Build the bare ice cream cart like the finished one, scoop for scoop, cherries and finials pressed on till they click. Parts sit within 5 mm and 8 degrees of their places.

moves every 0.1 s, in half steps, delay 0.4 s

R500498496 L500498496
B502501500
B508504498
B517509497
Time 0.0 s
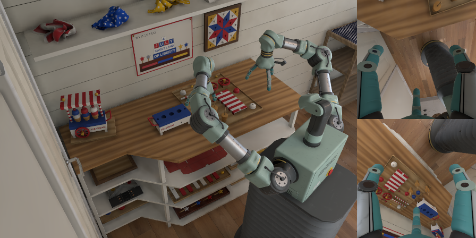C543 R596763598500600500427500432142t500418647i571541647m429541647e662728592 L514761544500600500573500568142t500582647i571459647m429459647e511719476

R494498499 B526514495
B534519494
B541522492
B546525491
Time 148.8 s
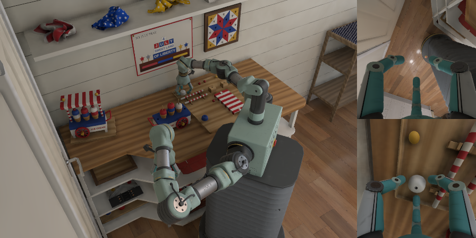C543 R487844681495599511523512403055t500465646i531518646m469517646e551774639 L469781461500600500502500600060t500538647i533482646m467481647e481745395

Rt500511500i490494500m510495500
Rt500510500
Rt500503499i496498499m504498499
Rt500506497i491495496m509495496
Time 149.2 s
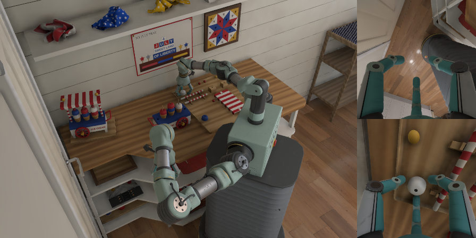C543 R487845682495599511523512403055t500465646i531518646m469517646e551775639 L469781461500600500502500600060t500538647i533482646m467481647e481745395

Rt500511495i486492493m514491493
Rt500512495i485491493m515491493
Ri486492494
Rt500511496m514492494
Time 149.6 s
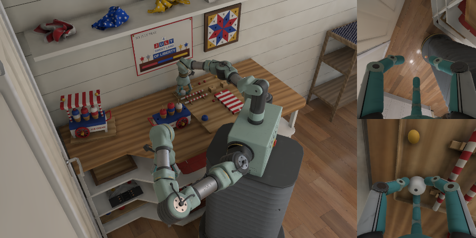C543 R487845681495599511523512403038t500474647i524514647m476514646e551775639 L469781461500600500502500600060t500538647i533482646m467481647e481745395

hold
hold
hold
hold
R503496495
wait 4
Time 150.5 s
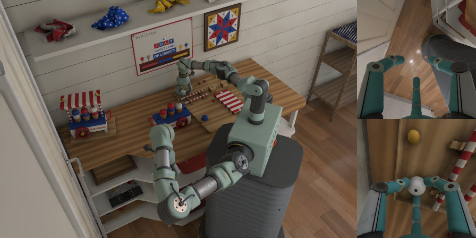C543 R487845681495599511523512403035t500475645i522513645m477513645e551775639 L469781461500600500502500600060t500538647i533482646m467481647e481745395

R501474498
R500450496
R497416483
R492396465
R483386441
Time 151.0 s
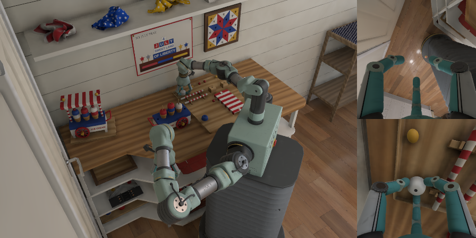C543 R487845681495599511523512403035t500475645i522513645m477513645e551775639 L469781461500600500502500600060t500538647i533482646m467481647e481745395

R476390418
R467398399
R463410388
R460420380
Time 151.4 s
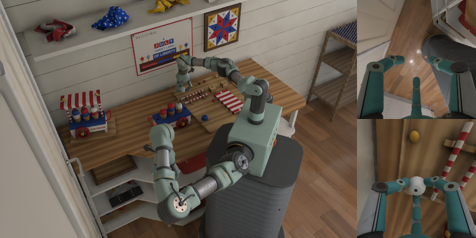C543 R486836679495599511523512403035t500475645i522513645m477513645e552770640 L469781461500600500502500600060t500538647i533482646m467481647e481745395

R459428375
R458434372
R457438370
R456442367
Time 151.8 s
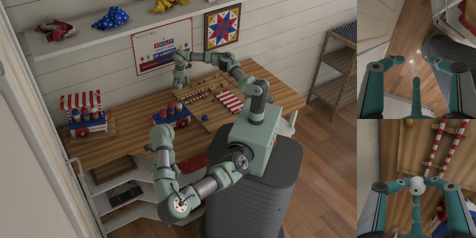C543 R482820666495599511523512403035t500475645i522513645m477513645e553760640 L469781461500600500502500600060t500538647i533482646m467481647e481745395

R456446367499500502500
R455452365
R455456365
R455460365
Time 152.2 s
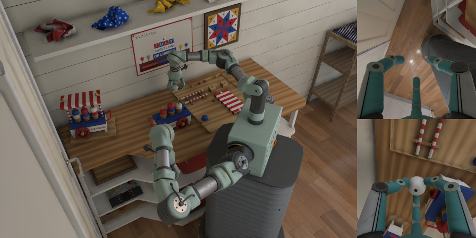C543 R475810647495599511523512403035t500475645i522513645m477513645e549754637 L469781461500600500502500600060t500538647i533482646m467481647e481745395

R457464370
R460470380
R466478396
R475488420
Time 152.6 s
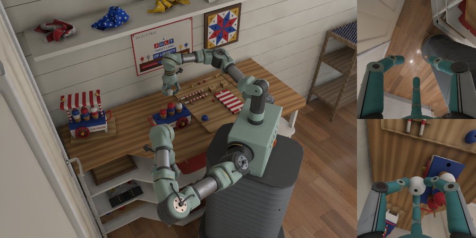C543 R467802627494599511522512403035t500475645i522513645m477513645e541749631 L469781461500600500502500600060t500538647i533482646m467481647e481745395

R484494444m514491494
R491498467
hold
hold
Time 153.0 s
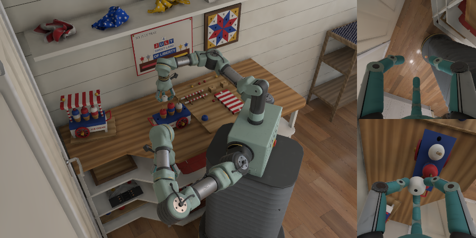C543 R461798608494599511523512403035t500475645i522513645m477513645e531745623 L469781461500600500502500600060t500538647i533482646m467481647e481745395

hold
hold
hold
hold
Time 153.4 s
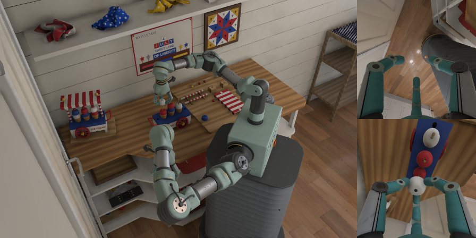C543 R458797601494599511522512403035t500475646i522513645m477513645e528745620 L469781461500600500502500600060t500538647i533482646m467481647e481745395

R504498502
R505498504
hold
Ri487491495
R504498502
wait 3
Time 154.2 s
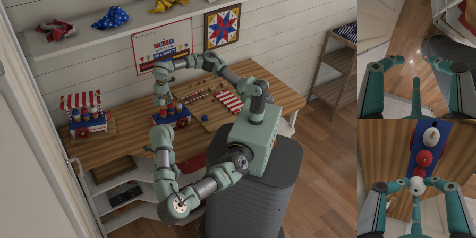C543 R458797601494599511522512403035t500475646i522513645m477513645e528745620 L469781461500600500502500600060t500538647i533482646m467481647e481745395

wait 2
R504506500499500497500
R505516498500500496500
R505524498
R503528499
R502532501
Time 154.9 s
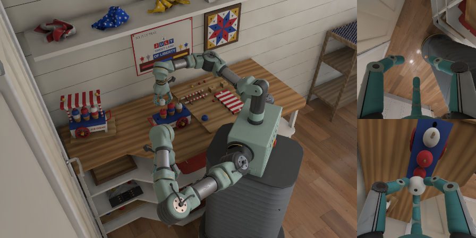C543 R458798601494599511522512403035t500475646i522512646m478513645e528745620 L469781461500600500502500600060t500538647i533482646m467481647e481745395

R502536501
R504540502
R504540500
R504534500
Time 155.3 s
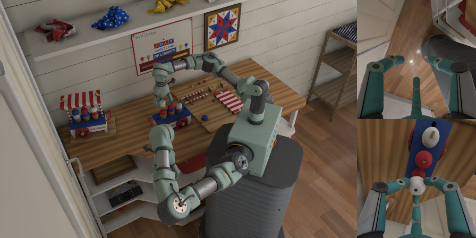C543 R458801600496599511523511403035t500475646i522512646m478513645e527747619 L469781461500600500502500600060t500538647i533482646m467481647e481745395

R502524501t500509497i490494495m510493495
Rt500503499i496498499m504498499
Rt500499500i501500500m499500500
Rt500498500i502501500m498501500
